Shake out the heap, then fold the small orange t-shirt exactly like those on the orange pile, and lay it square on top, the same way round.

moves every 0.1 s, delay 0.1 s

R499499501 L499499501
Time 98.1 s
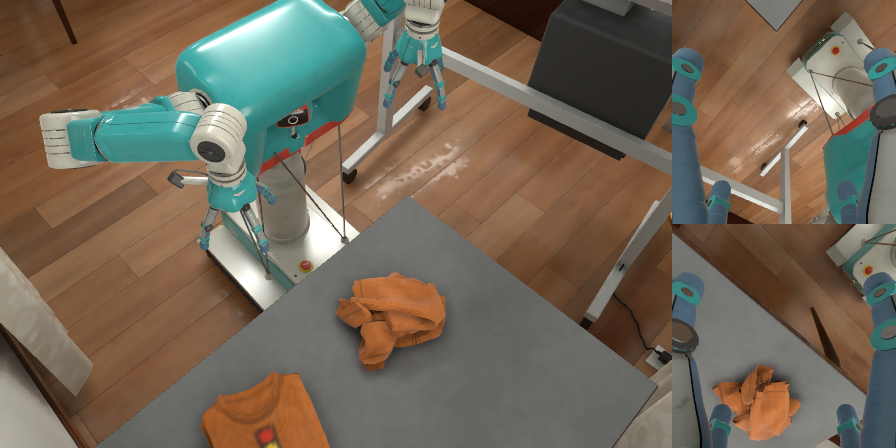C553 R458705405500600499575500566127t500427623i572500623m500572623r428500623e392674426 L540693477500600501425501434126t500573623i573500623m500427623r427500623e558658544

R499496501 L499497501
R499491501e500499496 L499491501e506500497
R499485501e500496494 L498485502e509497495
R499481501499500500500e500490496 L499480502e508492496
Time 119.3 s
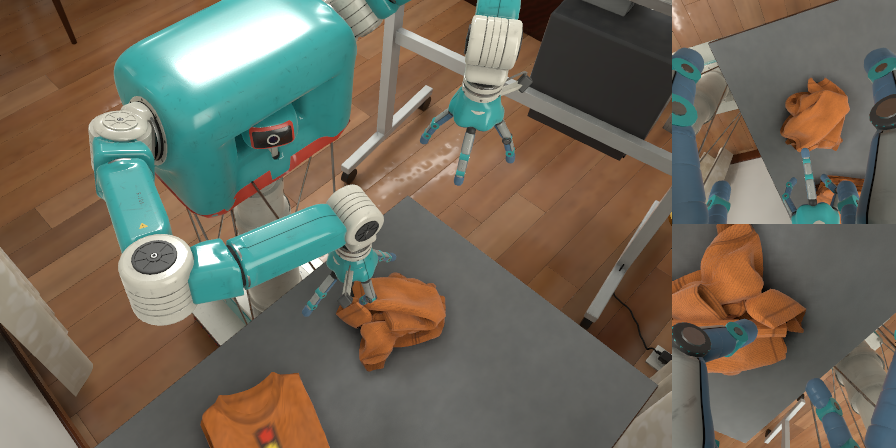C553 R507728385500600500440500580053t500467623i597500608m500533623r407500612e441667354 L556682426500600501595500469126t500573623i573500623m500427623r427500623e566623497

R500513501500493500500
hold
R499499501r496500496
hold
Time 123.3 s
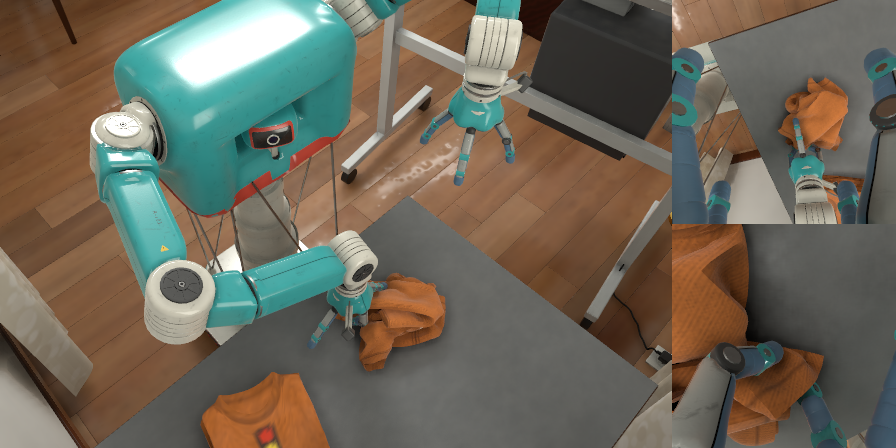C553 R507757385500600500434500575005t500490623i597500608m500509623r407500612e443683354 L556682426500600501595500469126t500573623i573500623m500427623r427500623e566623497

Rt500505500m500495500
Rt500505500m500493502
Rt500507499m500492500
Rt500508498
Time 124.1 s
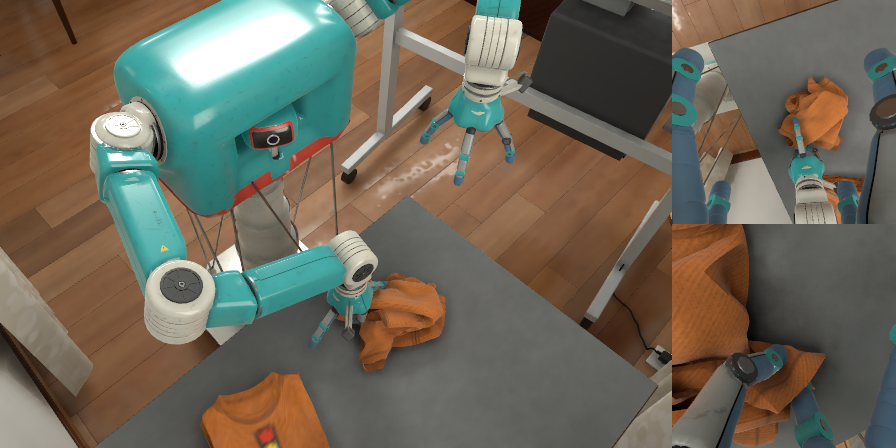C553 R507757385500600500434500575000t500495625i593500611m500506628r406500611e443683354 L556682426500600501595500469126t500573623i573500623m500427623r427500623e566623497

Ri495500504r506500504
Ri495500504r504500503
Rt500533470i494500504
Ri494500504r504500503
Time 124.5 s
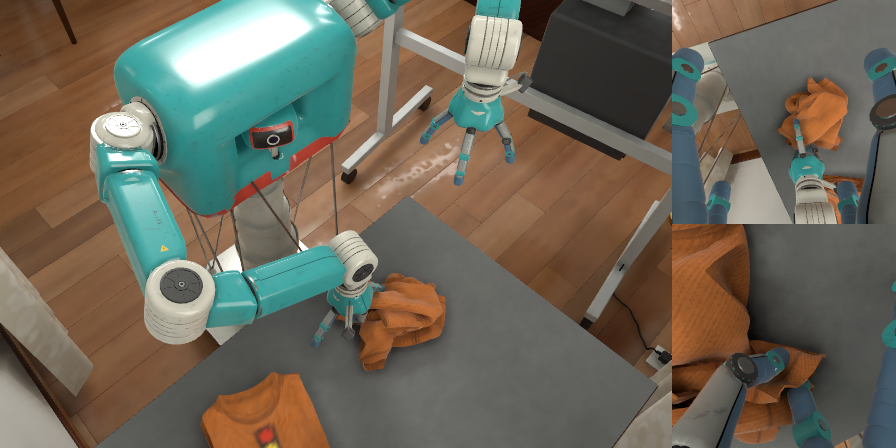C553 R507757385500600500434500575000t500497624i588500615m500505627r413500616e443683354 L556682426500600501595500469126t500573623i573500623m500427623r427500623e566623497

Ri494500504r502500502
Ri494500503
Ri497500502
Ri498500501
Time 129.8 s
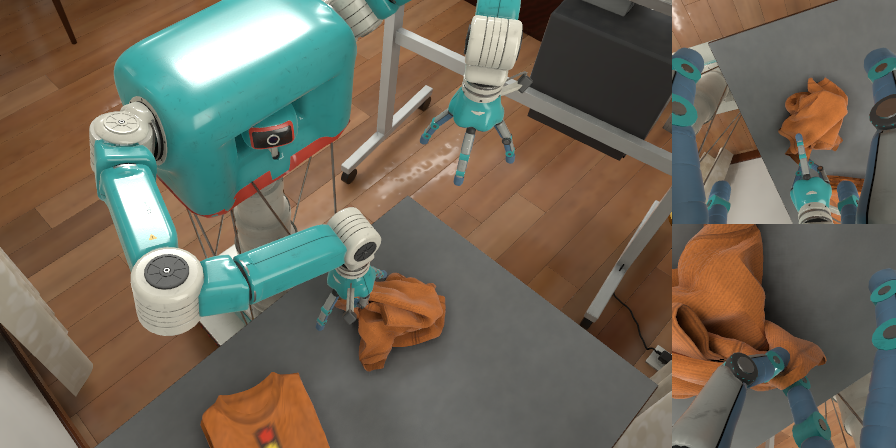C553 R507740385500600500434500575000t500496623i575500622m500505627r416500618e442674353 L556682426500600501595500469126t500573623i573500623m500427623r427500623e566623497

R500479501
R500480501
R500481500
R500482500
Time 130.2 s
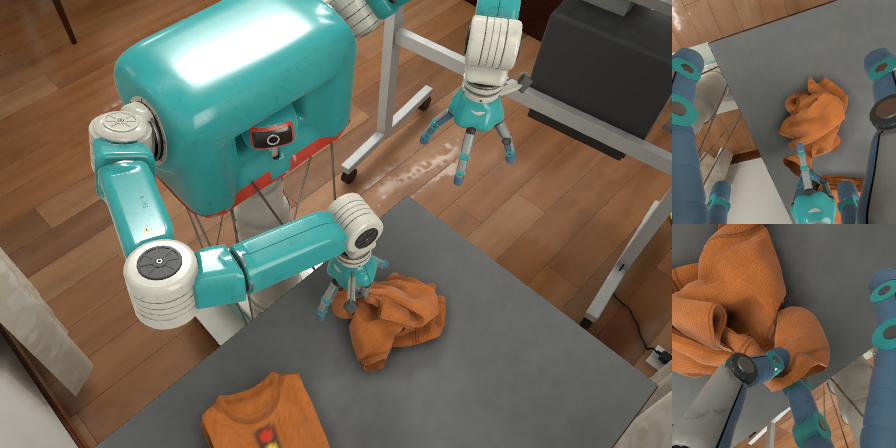C553 R507731385500600500434500575000t500496623i575500622m500505627r416500618e442669354 L556682426500600501595500469126t500573623i573500623m500427623r427500623e566623497

R500485500
R500491501
hold
R499498501
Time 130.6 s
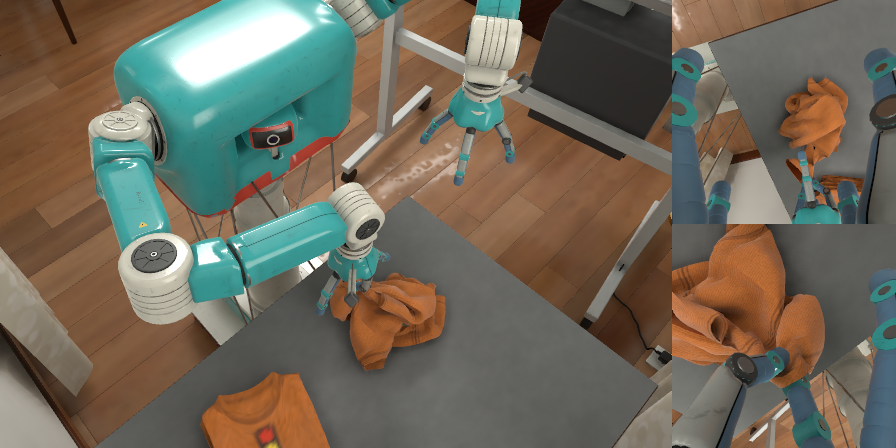C553 R507726385500600500434500575000t500496623i575500622m500505627r416500618e441666354 L556682426500600501595500469126t500573623i573500623m500427623r427500623e566623497

hold
hold
hold
hold
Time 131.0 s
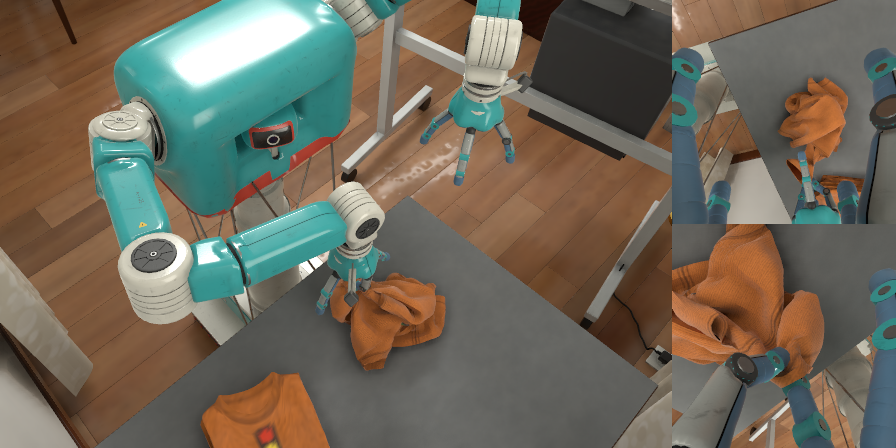C553 R507725385500600500434500575000t500496623i575500622m500505627r416500618e441666354 L556682426500600501595500469126t500573623i573500623m500427623r427500623e566623497

hold
hold
hold
hold
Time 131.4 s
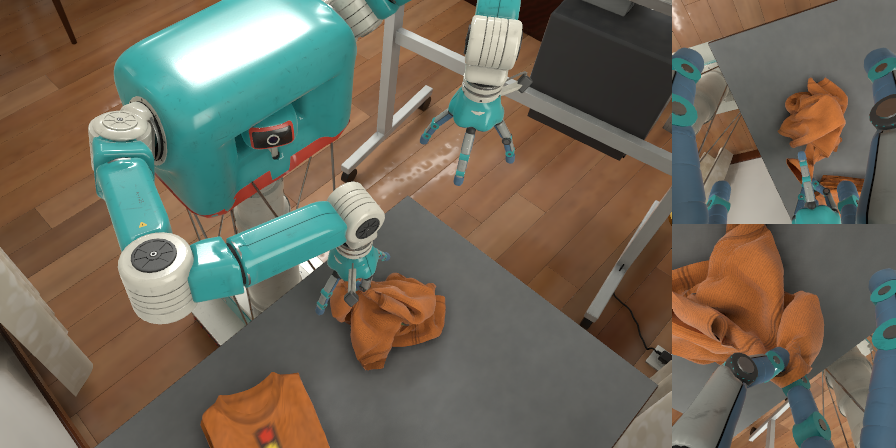C553 R507725385500600500434500575000t500496623i575500622m500505627r416500618e441666354 L556682426500600501595500469126t500573623i573500623m500427623r427500623e566623497

hold
hold
hold
hold
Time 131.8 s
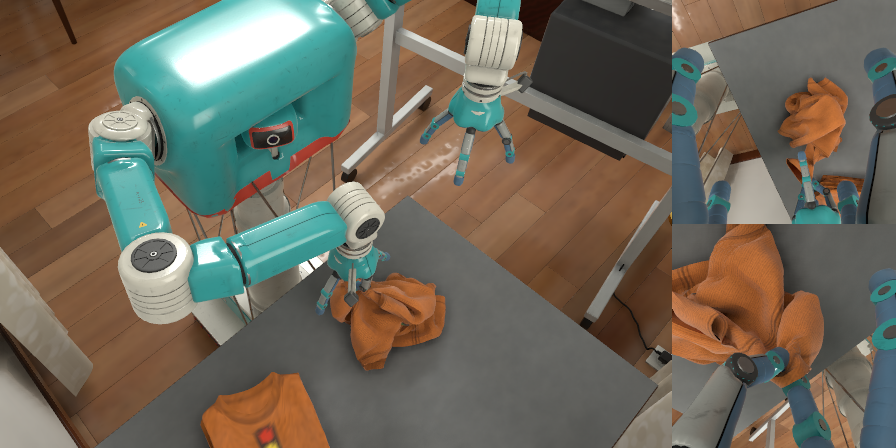C553 R507725385500600500434500575000t500496623i575500622m500505627r416500618e441666354 L556682426500600501595500469126t500573623i573500623m500427623r427500623e566623497

hold
hold
hold
hold
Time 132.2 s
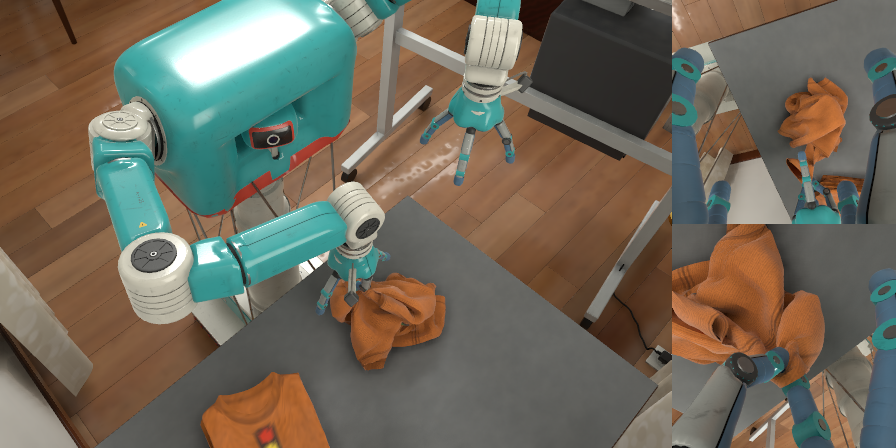C553 R507725385500600500434500575000t500497623i575500622m500504627r416500618e441666354 L556682426500600501595500469126t500573623i573500623m500427623r427500623e566623497

hold
hold
hold
hold
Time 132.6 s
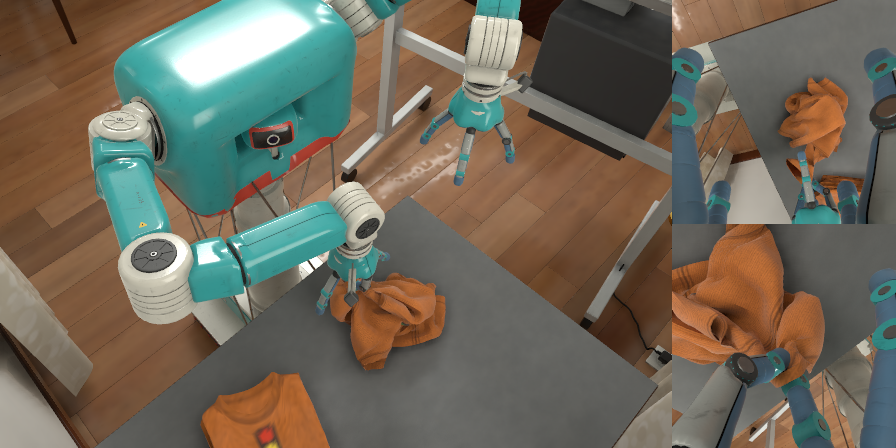C553 R507725385500600500434500575000t500497623i575500622m500504627r416500618e441666354 L556682426500600501595500469126t500573623i573500623m500427623r427500623e566623497

hold
hold
hold
hold
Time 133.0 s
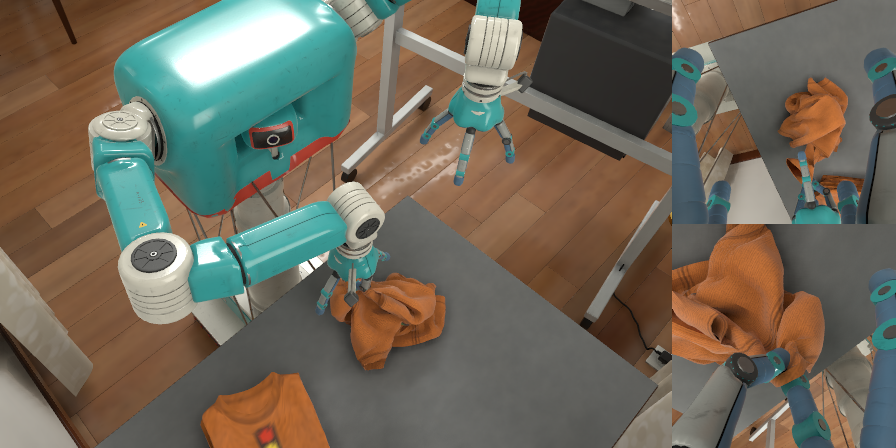C553 R507725385500600500434500575000t500497623i575500622m500504627r416500618e441666354 L556682426500600501595500469126t500573623i573500623m500427623r427500623e566623497

hold
hold
hold
hold
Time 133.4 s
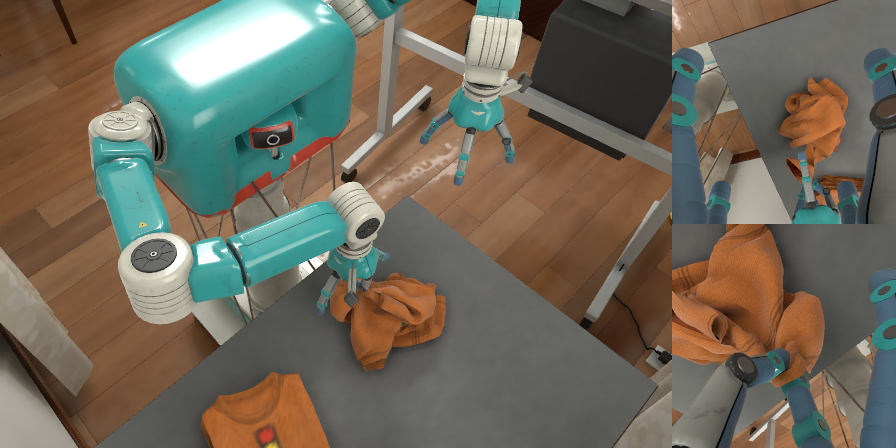C553 R507725385500600500434500575000t500497623i575500622m500504627r416500618e441666354 L556682426500600501595500469126t500573623i573500623m500427623r427500623e566623497

hold
hold
hold
hold
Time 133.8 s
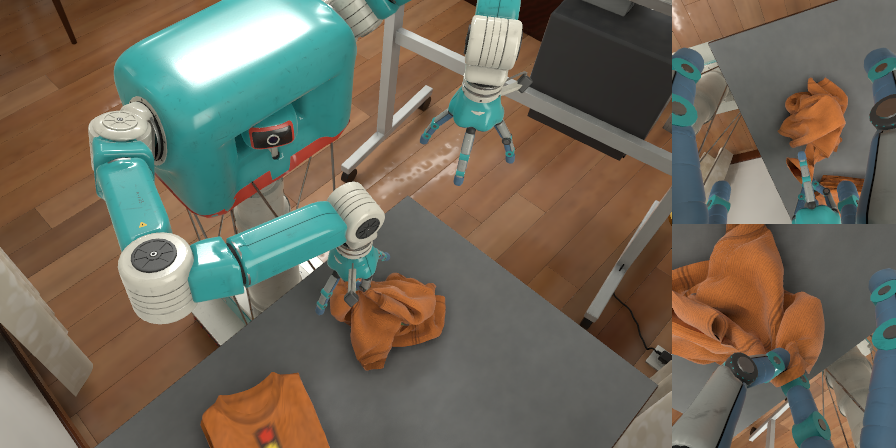C553 R507725385500600500434500575000t500497623i575500622m500504627r416500618e441666354 L556682426500600501595500469126t500573623i573500623m500427623r427500623e566623497

hold
hold
hold
hold
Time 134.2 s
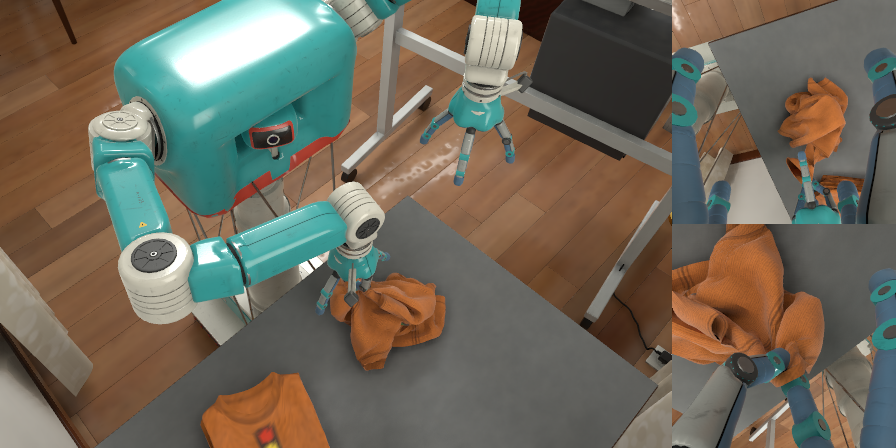C553 R507725385500600500434500575000t500497623i575500622m500504627r416500618e441666354 L556682426500600501595500469126t500573623i573500623m500427623r427500623e566623497

hold
R501490501499500499500
R503482501498500498500
R504478501498500497500
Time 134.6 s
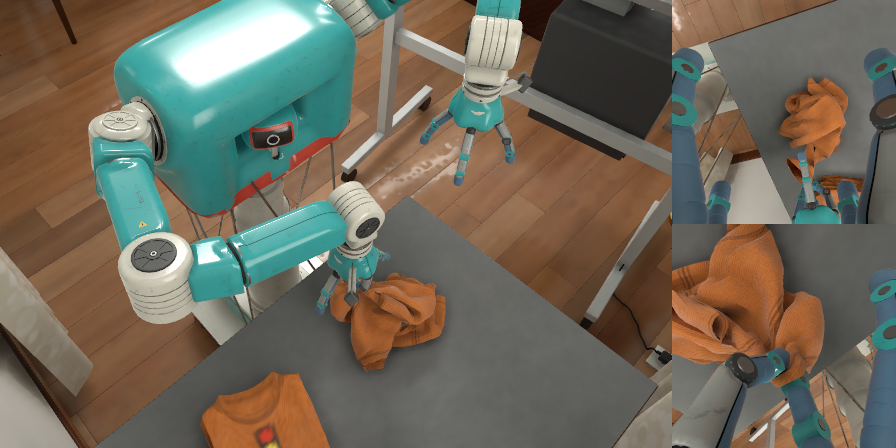C553 R508724385501600500434501575000t500497623i575500622m500504627r416500618e441665354 L556682426500600501595500469126t500573623i573500623m500427623r427500623e566623497

R504478501498500497500
R504477500497500497500
R504476500497500497500t500531471
R504474501497500496500
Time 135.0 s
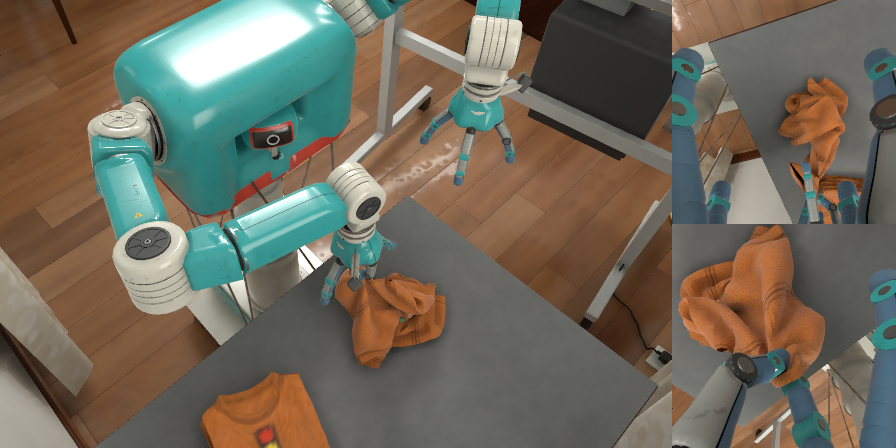C553 R510715385505600496434506575000t500497623i575500622m500504627r416500618e441660355 L556682426500600501595500469126t500573623i573500623m500427623r427500623e566623497

R504473501497500496500
R504473501497500497500e499483505
R504473500497500497500
R504472500497500496500
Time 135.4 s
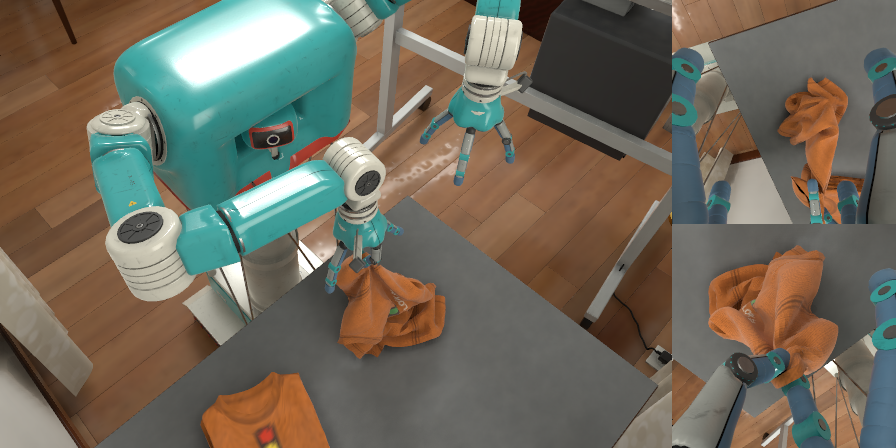C553 R512704385510599492435513574000t500497623i575500622m500504627r416500618e441654357 L556682426500600501595500469126t500573623i573500623m500427623r427500623e566623497

R504471500497500496500
R504470500497500496500
R504469500497500496500
R504468500496500495500
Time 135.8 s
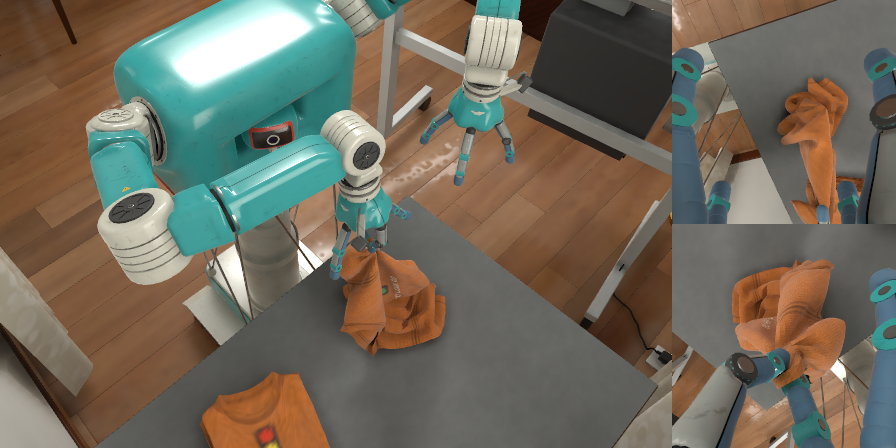C553 R514692384516598487436520574000t500497623i575500622m500504627r416500618e441648359 L556682426500600501595500469126t500573623i573500623m500427623r427500623e566623497

R503469500495500494500
R503469500494500493500
R503468499493500491500
R502468499493500490500
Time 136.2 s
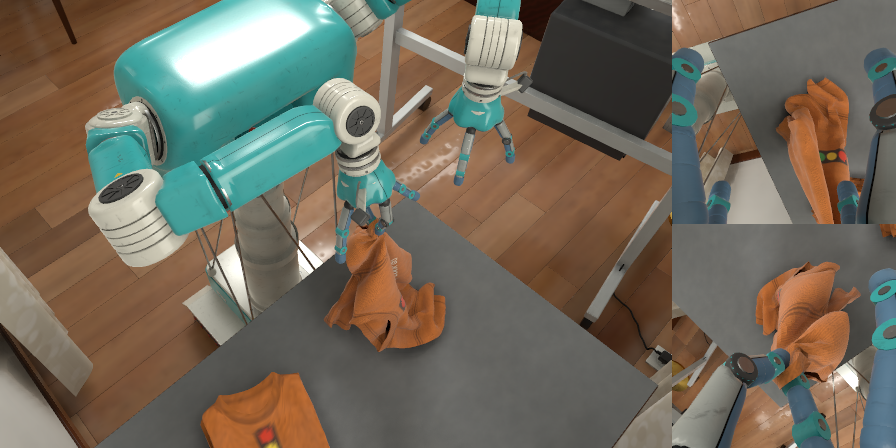C553 R516679384524595481438530572000t500497623i575500622m500504627r416500618e439641362 L556682426500600501595500469126t500573623i573500623m500427623r427500623e566623497

R502468500493500491500m500449445
R503469500493500491500t500531472
R503469500492500491500
R502470499492500491500
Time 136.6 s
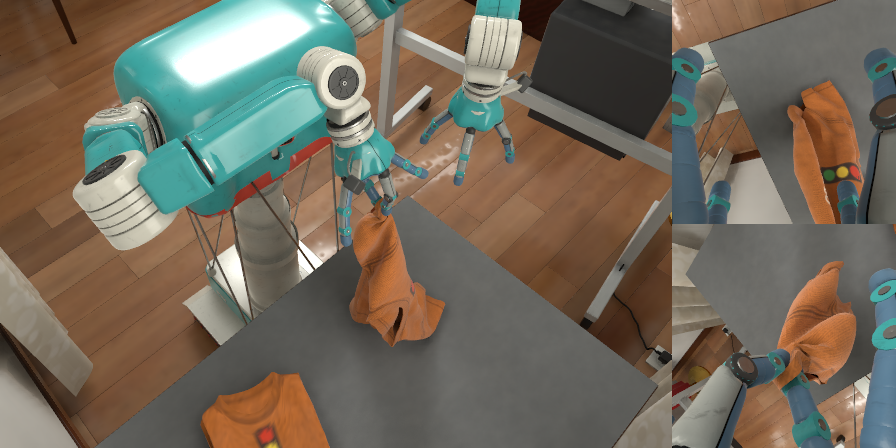C553 R518666383537588471443546568000t500498623i575500622m500504627r416500618e437636364 L556682426500600501595500469126t500573623i573500623m500427623r427500623e566623497

R502469499493500491500
R502470500494500491500
R502471500493500491500
R502472499493500491500
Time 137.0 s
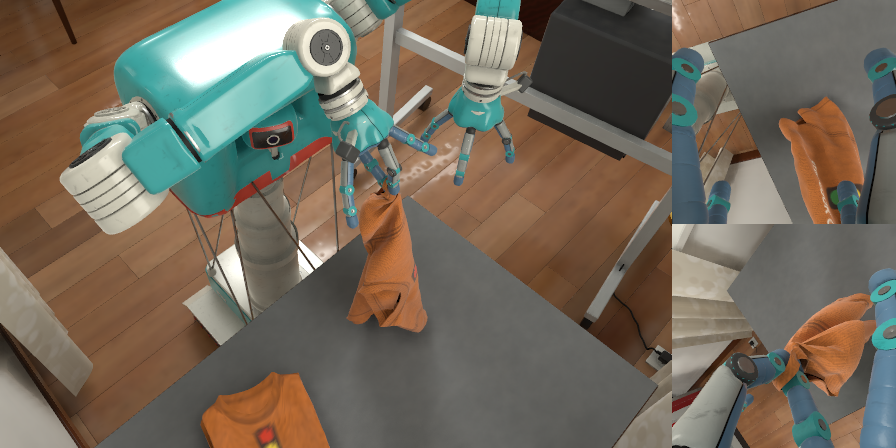C553 R519653382548579462450560562000t500498623i575500622m500504627r416500618e434631366 L556682426500600501595500469126t500573623i573500623m500427623r427500623e566623497

R502472499493500492500
R502472499494500492500
R502473500494500492500e494490506
R501475500494500492500
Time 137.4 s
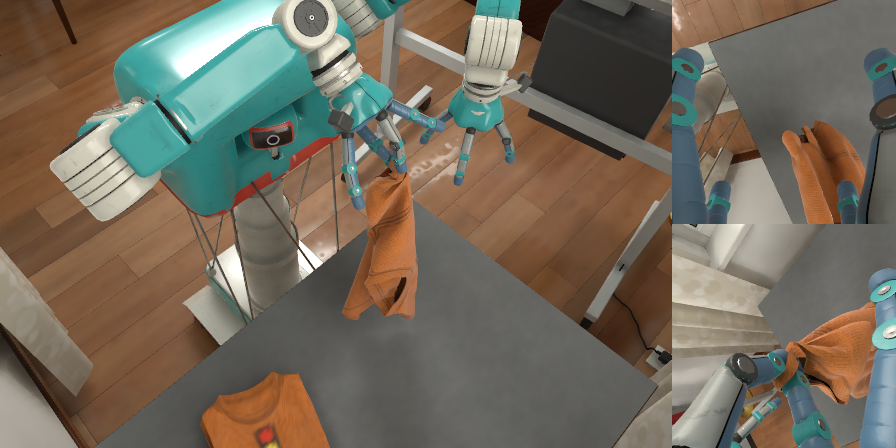C553 R521641381557569455458572556000t500498623i575500622m500504627r416500618e432627368 L556682426500600501595500469126t500573623i573500623m500427623r427500623e566623497

R501475499494500493500
R501476499494500493500
R501477500495500493500
R501479499495500494500
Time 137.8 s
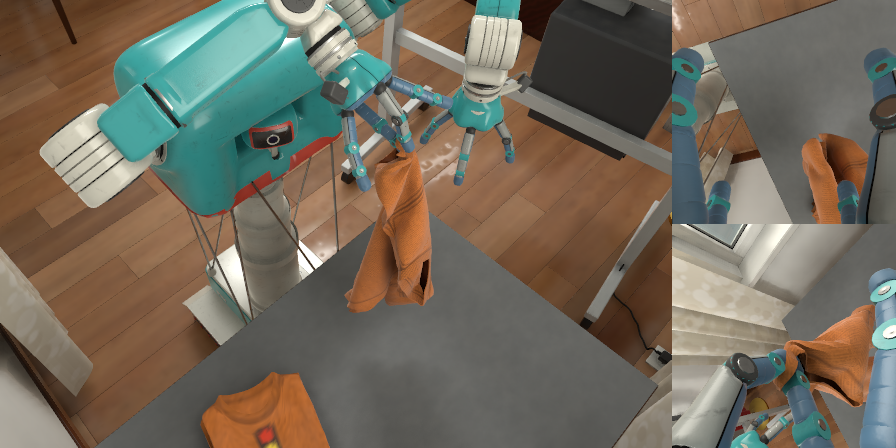C553 R522630380564558449466580549000t500498623i575500622m500505627r416500618e430624371 L556682426501600501595500469126t500573623i573500623m500427623r427500623e566623497

R501481499496500494500
R500488500497500496500
R499495501
R499498501
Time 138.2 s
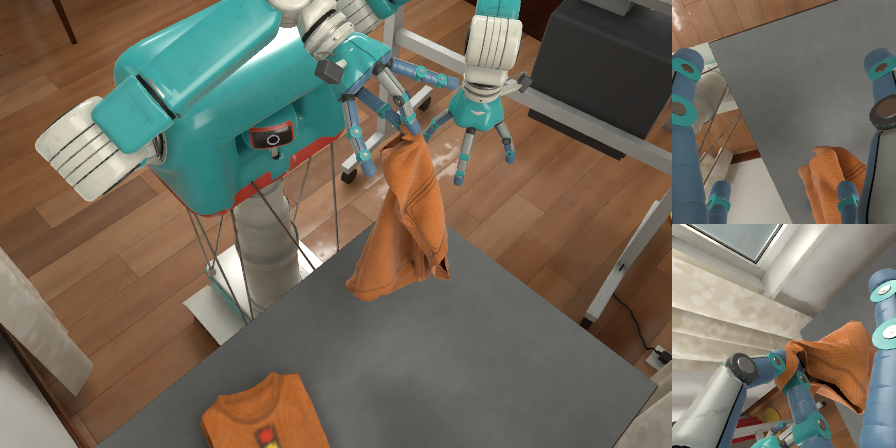C553 R523623380568550446472585544000t500498623i575500622m500505627r416500618e429622372 L556682426500600501595500469126t500573623i573500623m500427623r427500623e566623497

hold
hold
hold
hold
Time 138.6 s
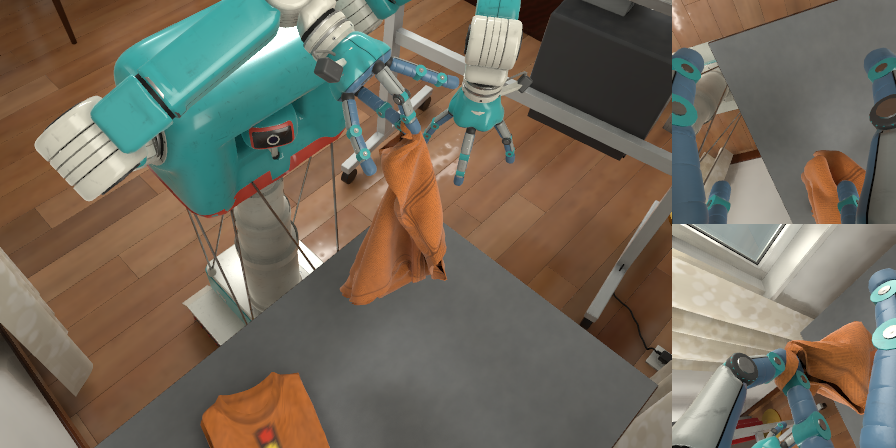C553 R523623380568550446473586544000t500498623i575500622m500504627r416500618e429622372 L556682426500600501595500469126t500573623i573500623m500427623r427500623e566623497

hold
hold
hold
hold
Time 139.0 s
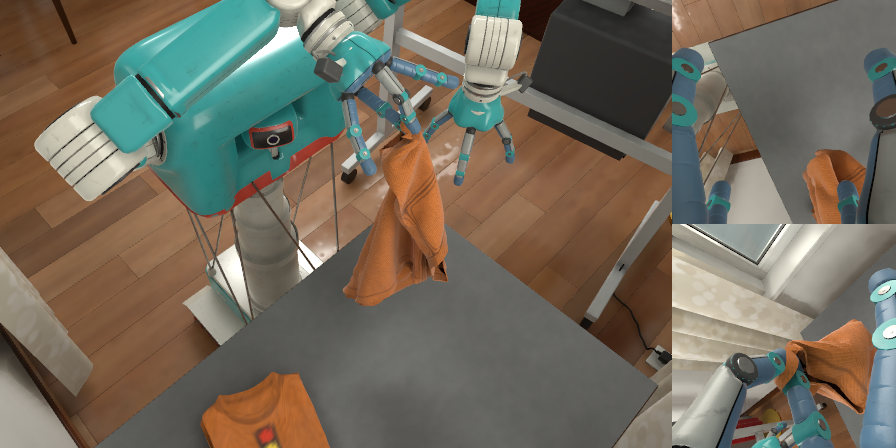C553 R523623380568550446473586544000t500498623i575500622m500504627r416500618e429622372 L556682426500600501595500469126t500573623i573500623m500427623r427500623e566623497

hold
hold
hold
hold
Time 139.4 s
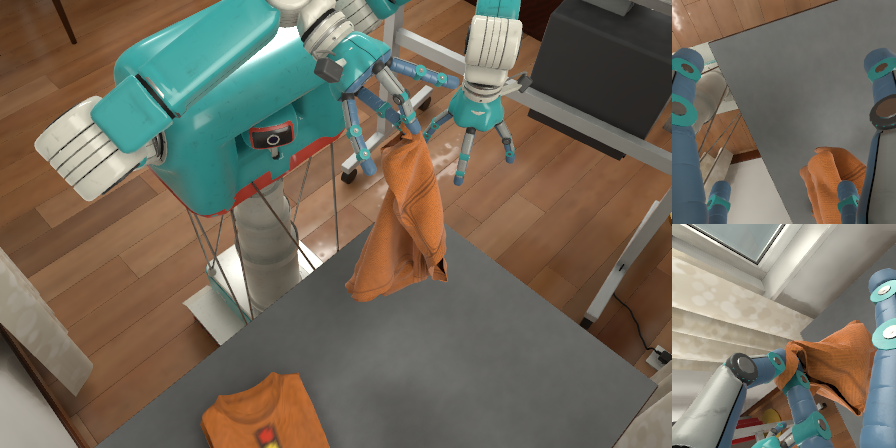C553 R523623380568550446473586544000t500498623i575500622m500504627r416500618e429622372 L556682426500600501595500469126t500573623i573500623m500427623r427500623e566623497

hold
hold
hold
hold
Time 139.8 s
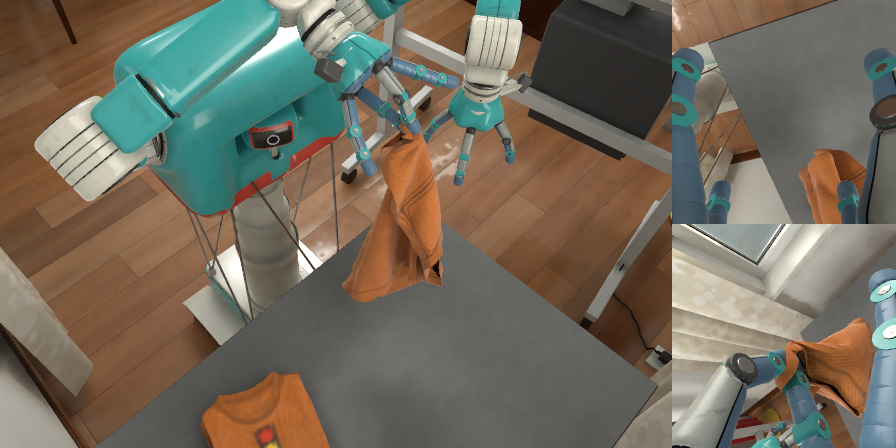C553 R523623380568550446473586544000t500498623i575500622m500504627r416500618e429622372 L556682426500600501595500469126t500573623i573500623m500427623r427500623e566623497

hold
hold
hold
hold
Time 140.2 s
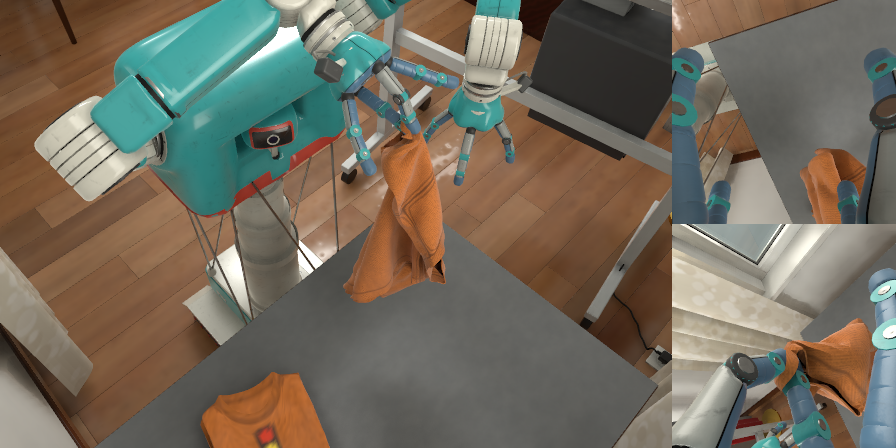C553 R523623380568550446473586544000t500498623i575500622m500504627r416500618e429622372 L556682426500600501595500469126t500573623i573500623m500427623r427500623e566623497

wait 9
Rt500531471
hold
hold
hold
Li504500498r496500498
Li511500494r489500494
Li516500491r484500491
Li518500488r482500488
Li514500491r486500491
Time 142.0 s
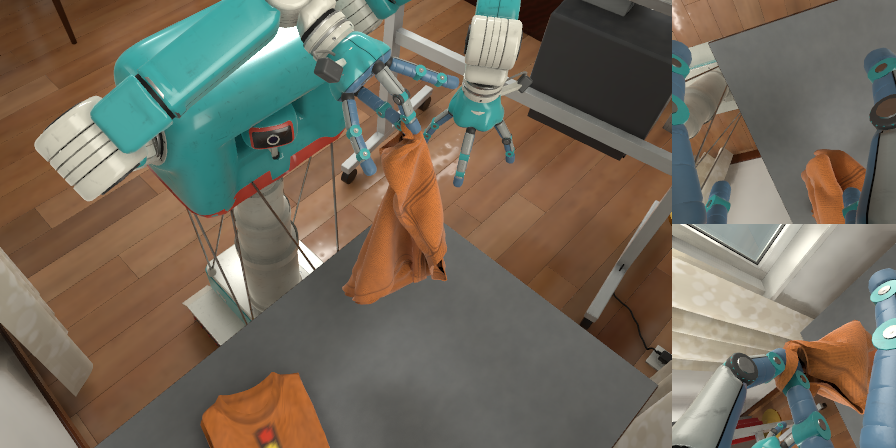C553 R523623380568550446473586544000t500497623i575500622m500504627r416500618e429622372 L556682426500600501595500469126t500573623i582500618m500427623r418500618e566623497

Li509500493r491500493
Li504500497r496500497
hold
hold
